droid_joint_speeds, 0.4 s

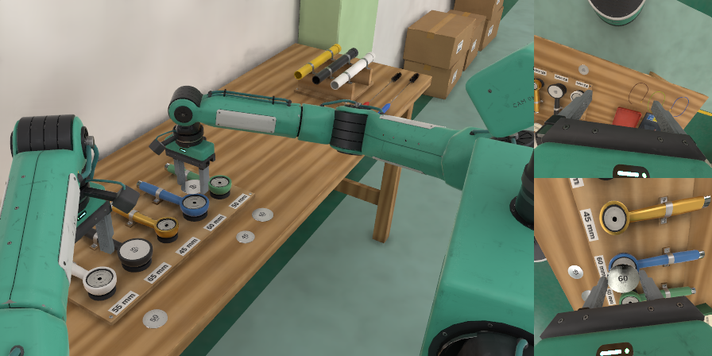R joints 70 34 -61 61 67 -97 120, 746 -346 907, -1 -1 -100, 99 -15 -1, 59. L joints 101 35 -84 91 -81 101 -123, 623 166 1117, 0 0 -100, 0 100 0, 110. Torso joints 629. Camera 156 599 1681, 32 -76 -56, -92 -40 2

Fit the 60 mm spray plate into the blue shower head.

[-0.05, -0.02, 0.00, -0.05, -0.03, 0.06, -0.03, 0.50, 0.00, 0.00, 0.00, 0.00, 0.00, 0.00, 0.00, 0.00, 0.000]
